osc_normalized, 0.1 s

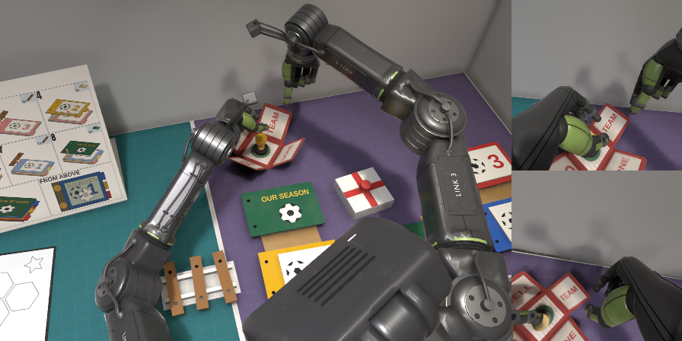R 638 -253 113, -22 24 -94, 77 -55 -32, 12, tips 15 28 124, 15 66 125, 6 44 74, -10 40 66, -21 39 60. L 602 -162 103, 5 -74 -67, -100 -6 -1, 10, tips 15 -29 125, 15 -65 125, 6 -43 73, -10 -40 62, -21 -39 58. Base. Camera -56 161 885, 55 -26 -80, -43 -90 0

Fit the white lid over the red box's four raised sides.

[0.000, 0.000, 0.000, 0.000, 0.000, 0.000, 0.76, 0.000, 0.000, 0.000, 0.000, 0.000, 0.000, 0.000, 0.000, 0.000, 0.000, 0.000, 0.000, 0.000, 0.000, 0.000, 0.002, 0.001, 0.000, 0.000, 0.000, 0.000, 0.75, 0.000, 0.000, 0.000, 0.000, 0.000, 0.000, 0.000, 0.000, 0.000, 0.000, 0.000, 0.010, 0.000, 0.000, 0.000, 0.000, 0.000, 0.000]
